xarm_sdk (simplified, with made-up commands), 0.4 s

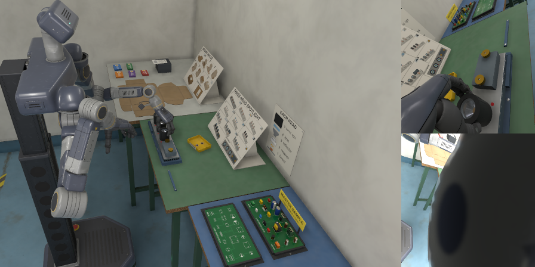R 211 -231 367, 0 0 -100, 68 73 1, 96, tips 15 -12 123, 21 106 124, 4 106 125, -13 107 122, -28 104 102. L 489 191 87, 0 1 -100, -64 77 1, 50, tips 15 -14 124, 24 -79 125, 6 -79 125, -10 -41 57, -21 -40 52. Base. Camera 163 -1233 1106, 29 77 -57, 95 -31 7
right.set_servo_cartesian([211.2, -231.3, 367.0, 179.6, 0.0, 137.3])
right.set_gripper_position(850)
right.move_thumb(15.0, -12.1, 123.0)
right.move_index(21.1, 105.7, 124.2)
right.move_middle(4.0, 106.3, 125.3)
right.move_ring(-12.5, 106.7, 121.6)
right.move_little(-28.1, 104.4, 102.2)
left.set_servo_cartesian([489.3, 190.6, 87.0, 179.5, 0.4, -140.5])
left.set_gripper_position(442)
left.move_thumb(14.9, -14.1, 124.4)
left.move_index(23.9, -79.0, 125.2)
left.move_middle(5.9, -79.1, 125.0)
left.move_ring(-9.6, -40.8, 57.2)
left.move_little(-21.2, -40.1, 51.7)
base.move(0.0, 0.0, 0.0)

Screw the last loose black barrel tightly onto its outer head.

right.set_servo_cartesian([211.2, -231.6, 366.9, 179.7, 0.0, 137.3])
right.move_thumb(14.9, -12.0, 123.1)
right.move_index(21.1, 105.6, 124.3)
right.move_ring(-12.6, 106.7, 121.6)
left.set_servo_cartesian([489.4, 191.2, 86.4, 179.7, -0.3, -191.0])
left.set_gripper_position(309)
left.move_thumb(14.9, -27.5, 122.3)
left.move_index(22.9, -70.1, 124.1)
left.move_middle(6.4, -72.5, 124.0)
left.move_ring(-9.9, -42.6, 55.9)
left.move_little(-21.3, -41.4, 51.1)
base.move(0.0, 0.1, 0.0)
